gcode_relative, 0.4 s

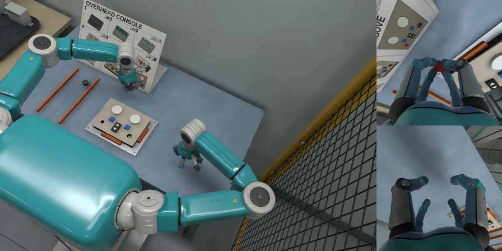R 335 -275 110, 0 0 -100, 1 100 0, 59, tips 0 -36 123, 37 0 123, 0 36 123, -36 0 123. L 525 114 77, 0 1 -100, 0 -100 -1, 15, tips 0 14 123, 15 0 123, 0 -15 123, -14 0 123. Base. Camera -126 -381 1166, 49 14 -86, 45 -88 12

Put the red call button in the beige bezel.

T1 G91 G1 X0.0 Y0.0 Z0.0 A0.0 B0.0 C0.0 S59.8
T2 G91 G1 X-75.5 Y5.0 Z17.3 A0.0 B0.0 C0.0 S0.4
